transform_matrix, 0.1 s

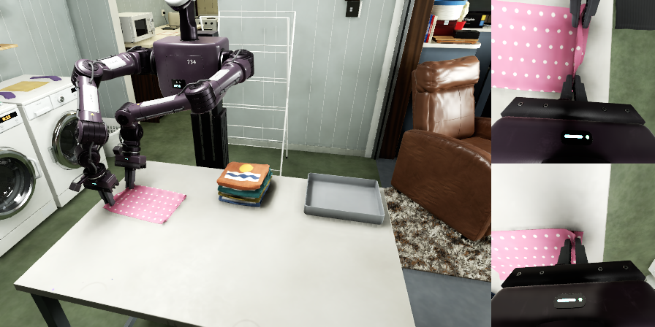R 583 -158 824, -13 4 -99, -10 -99 -3, 8. L 472 -142 821, 41 -1 -91, -10 -99 -3, 4. Base. Camera 1370 522 1513, -84 -19 -51, -21 98 -1
right matrix: 0.986 -0.098 -0.132 0.583 -0.093 -0.995 0.042 -0.158 -0.135 -0.030 -0.990 0.824; gripper: 0.008
left matrix: 0.908 -0.098 0.408 0.472 -0.103 -0.995 -0.011 -0.142 0.407 -0.032 -0.913 0.821; gripper: 0.004
base: 0.000 0.000 0.000

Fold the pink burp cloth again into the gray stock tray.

right matrix: 0.986 -0.097 -0.133 0.583 -0.092 -0.995 0.043 -0.162 -0.136 -0.030 -0.990 0.824; gripper: 0.030
left matrix: 0.907 -0.098 0.408 0.471 -0.102 -0.995 -0.012 -0.142 0.407 -0.031 -0.913 0.821; gripper: 0.000
